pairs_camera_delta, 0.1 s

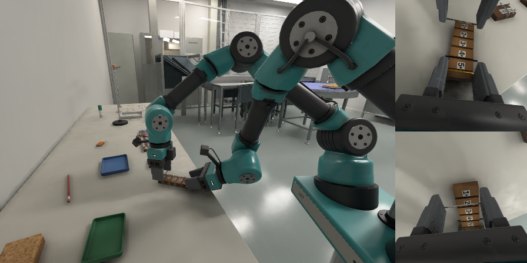R -124 140 634, -1 94 34, 23 -33 91, 54. L -19 165 620, -88 29 37, 27 -34 90, 39. Camera 396, 1 -94 -35

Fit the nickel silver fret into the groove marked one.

R: position x=+0 y=+3 z=+9 rotation rx=+0.1 ry=+1.7 rz=+1.1 grip=-5 | L: position x=+0 y=+0 z=+0 rotation rx=+0.0 ry=+0.0 rz=+0.1 grip=-10
